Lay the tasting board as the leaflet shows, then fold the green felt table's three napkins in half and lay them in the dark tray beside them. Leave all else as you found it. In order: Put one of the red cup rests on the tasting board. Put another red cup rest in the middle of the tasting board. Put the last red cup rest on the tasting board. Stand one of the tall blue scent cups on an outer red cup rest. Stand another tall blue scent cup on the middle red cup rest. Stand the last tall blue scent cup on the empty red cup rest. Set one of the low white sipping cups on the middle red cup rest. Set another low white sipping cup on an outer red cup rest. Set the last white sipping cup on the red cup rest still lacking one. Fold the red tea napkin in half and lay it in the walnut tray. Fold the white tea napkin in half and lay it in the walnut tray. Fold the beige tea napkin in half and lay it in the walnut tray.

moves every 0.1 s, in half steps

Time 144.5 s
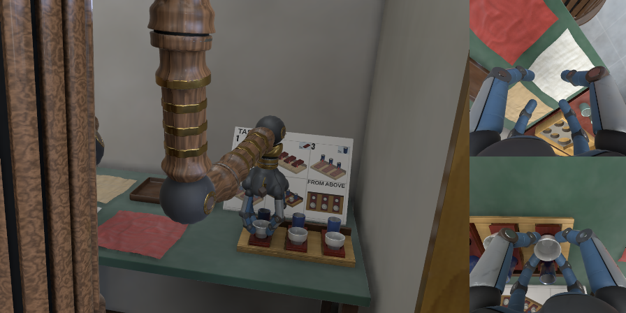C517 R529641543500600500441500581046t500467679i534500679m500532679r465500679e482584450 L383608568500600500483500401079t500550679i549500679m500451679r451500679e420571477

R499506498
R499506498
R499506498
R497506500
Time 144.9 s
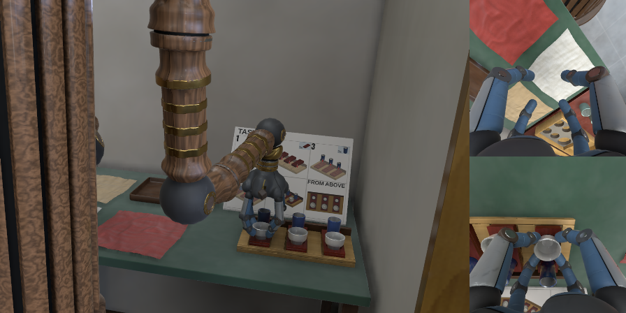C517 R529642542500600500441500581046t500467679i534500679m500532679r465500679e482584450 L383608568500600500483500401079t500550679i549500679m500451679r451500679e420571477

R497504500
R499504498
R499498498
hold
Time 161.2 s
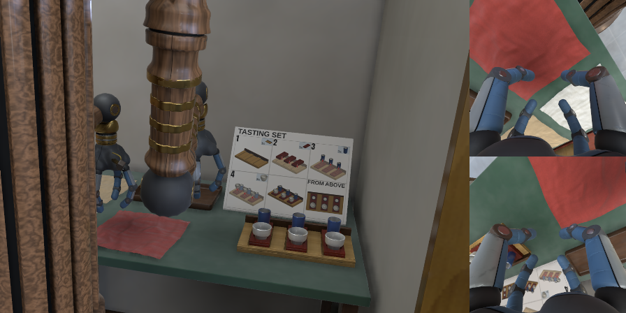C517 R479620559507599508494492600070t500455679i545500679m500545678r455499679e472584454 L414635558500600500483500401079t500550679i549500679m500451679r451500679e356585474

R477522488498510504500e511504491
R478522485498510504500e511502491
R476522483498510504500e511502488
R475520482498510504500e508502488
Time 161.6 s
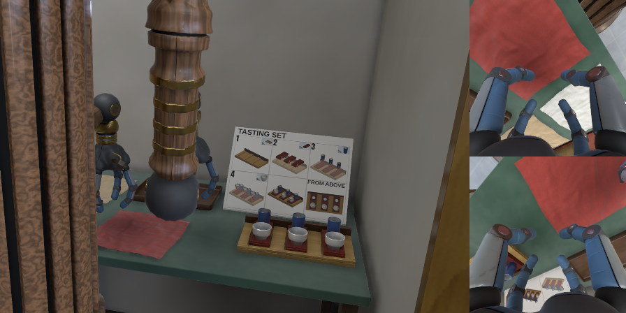C517 R474626556505600506502494600070t500455679i545500679m500545678r455499679e475584452 L414635558500600500483500401079t500550679i549500679m500451679r451500679e356585474

R475520482498510504500e505500491
R475520482497510503500e505500491
R477520480495508504500
R478518482497508505500
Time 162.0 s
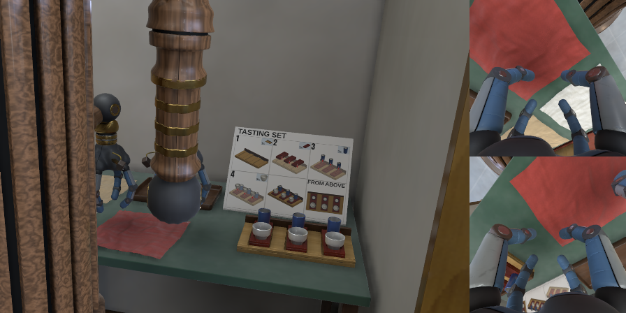C517 R469630552503600503510496599070t500455679i545500679m500545678r455499679e476584449 L414635558500600500483500401079t500550679i549500679m500451679r451500679e356585474

R478516482498508504500
R481514482497506503500
R485512484497504503500
R486510486498504501500
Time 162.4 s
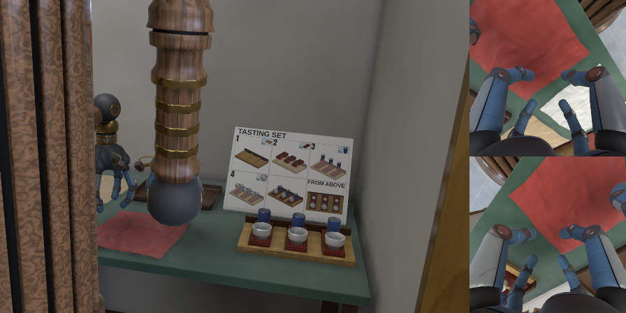C517 R464634549501600501514499599070t500455679i545500679m500545678r455499679e476585447 L414635558500600500483500401079t500550679i549500679m500451679r451500679e356585474

R487508487498504501500
R490506490500504503500
R493504495
R496502495
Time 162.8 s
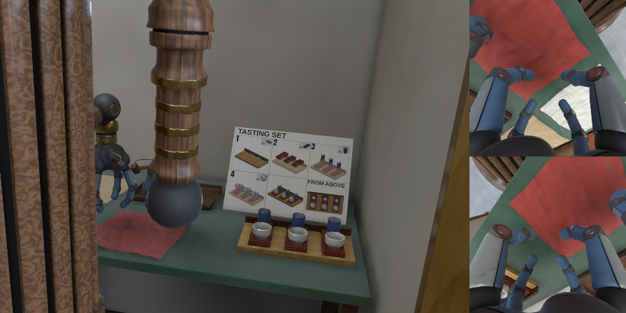C517 R462635547500600500517500598070t500455679i545500679m500545678r455499679e477585445 L414635558500600500483500401079t500550679i549500679m500451679r451500679e356585474

hold
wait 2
Rt500503500i498500501m500498501
hold
Rt500502500i494500498m500498500
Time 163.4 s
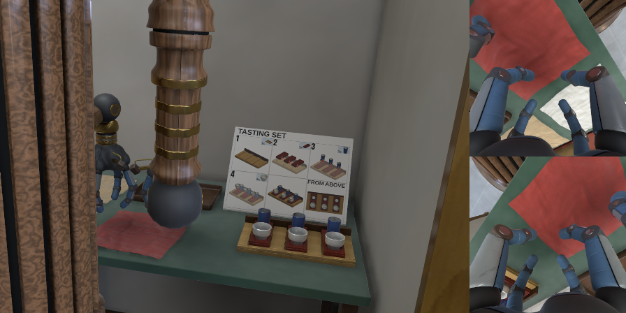C517 R462636547500600500517500599067t500457679i544500679m500544679r455499679e477585445 L414635558500600500483500401079t500550679i549500679m500451679r451500679e356585474

Ri494500498
Ri494500498
Ri494500498
Ri494500498
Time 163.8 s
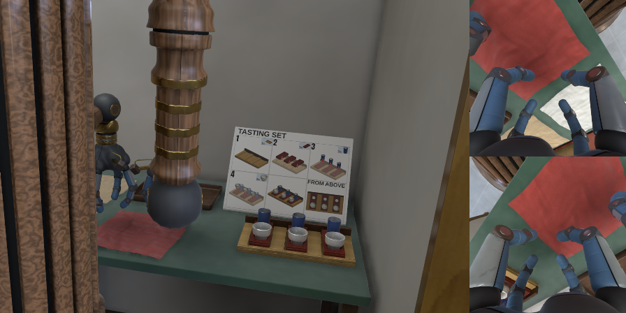C517 R462636547500600500517500599065t500458679i537500677m500542679r455499679e477585445 L414635558500600500483500401079t500550679i549500679m500451679r451500679e356585474

Ri495500498
Ri495500498
Ri495500498
Ri495500498
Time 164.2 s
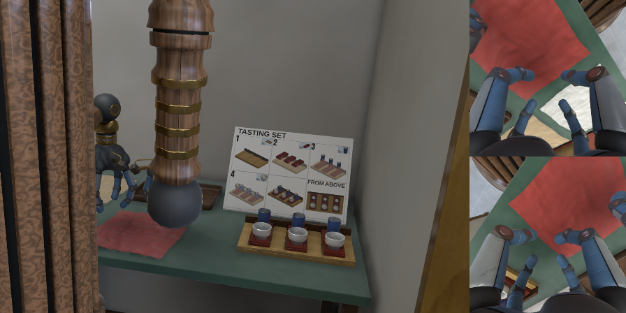C517 R462636547500600500517500599065t500458679i531500675m500542679r455499679e477585445 L414635558500600500483500401079t500550679i549500679m500451679r451500679e356585474

Ri495500498
Ri495500498r502501501
Ri495500498
Ri495500497r506500498
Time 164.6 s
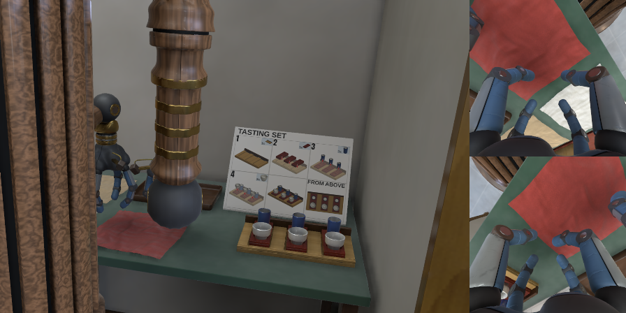C517 R462636547500600500517500599065t500458679i525500672m500542679r456500680e477585445 L414635558500600500483500401079t500550679i549500679m500451679r451500679e356585474

Ri495500497r506500498
Ri495500497r506500498
Ri495500497r506500498
Ri495500497r506500498
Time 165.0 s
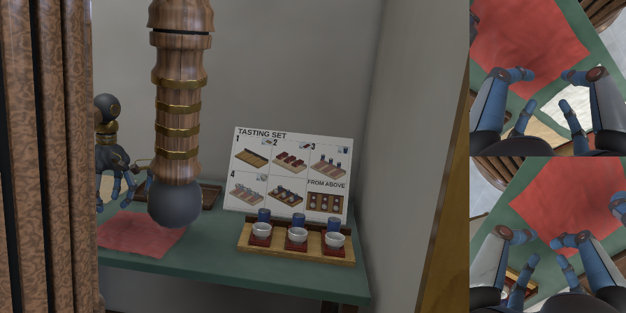C517 R462636547500600500517500599065t500458679i519500669m500542679r463500677e477585445 L414635558500600500483500401079t500550679i549500679m500451679r451500679e356585474

Ri495500497r505500498
Ri495500497r505500498
Ri495500497r505500498
Ri495500497r505500498
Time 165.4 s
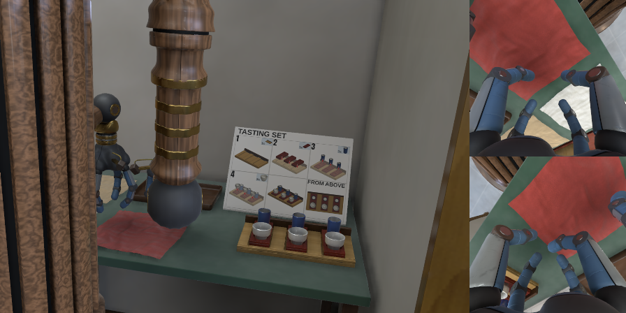C517 R462636547500600500517500599065t500458679i513500665m500542679r469500675e477585445 L414635558500600500483500401079t500550679i549500679m500451679r451500679e356585474

Ri495500497r505500498
Ri496500497r505500498
Ri496500497r505500498 Lt500493499i493500501m500507500r507500501
Ri496500496r505500497 Lt500493500i493500502r507500502
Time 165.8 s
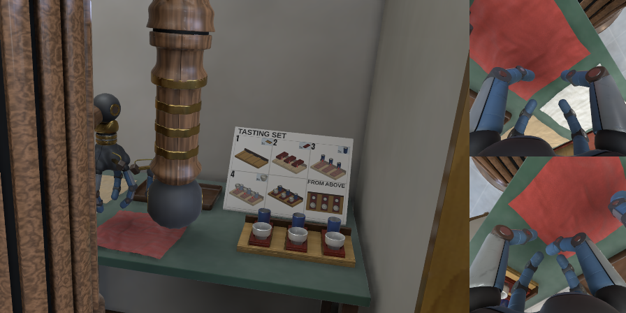C517 R462636547500600500517500599065t500458679i508500662m500542679r475500672e477585445 L414635558500600500483500401077t500548679i548500679m500452679r452500679e356585474

Ri496500496r505500497 Lt500494500i487500497r513500497
Ri496500496r505500497 Li485500495r515500495
Ri496500496r505500497 Li485500494r515500494
Ri496500496r505500497 Li485500494r515500494
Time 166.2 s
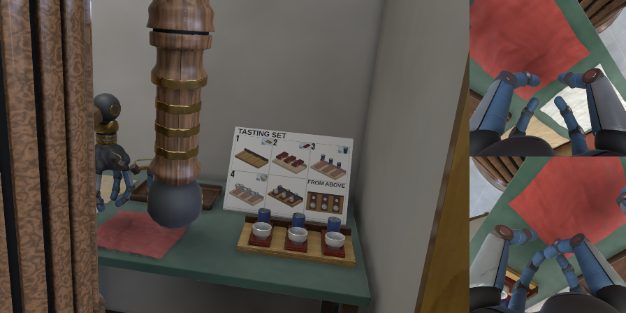C517 R462636547500600500517500599065t500458679i503500657m500542679r481500669e477585445 L414635558500600500483500401065t500542679i532500675m500458679r468500675e356585474

Ri496500496r505500497 Li486500493r514500493
Ri496500496r505500497 Li486500492r514500492
Ri496500496r505500497 Li487500492r513500492
Ri496500496r505500497 Li487500491r513500491
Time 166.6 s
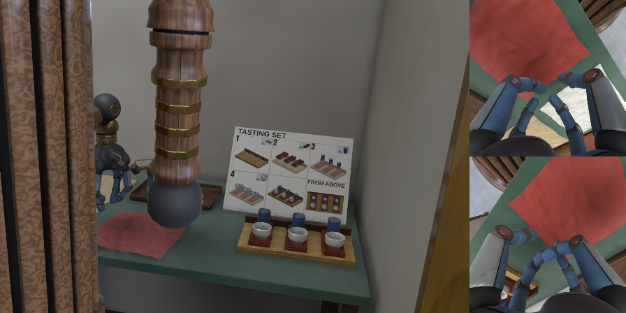C517 R462636547500600500517500599065t500458679i499500653m500542679r485500666e477585445 L414635558500600500483500401065t500542679i515500666m500458679r485500666e356585474

Ri496500496 Li488500491r512500491
Ri496500496r505500497 Li488500490r512500490
Ri496500496r505500497 Li489500490r511500490
Ri495500493r507500494 Li493500494r507500494
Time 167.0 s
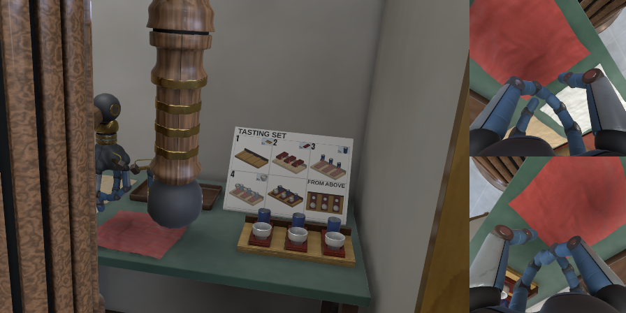C517 R462636547500600500517500599065t500458679i494500647m500542679r489500665e477585445 L414635558500600500483500401065t500542679i507500660m500458679r493500660e356585474

R499502498i495500493r507500494 L500502497i493500494r507500494
R499506498500502500500i495500493r507500494 L500506497499502498500
R500510497i495500493r507500494 L500510497
R500514497i496500493r507500494 L502514499500502500500
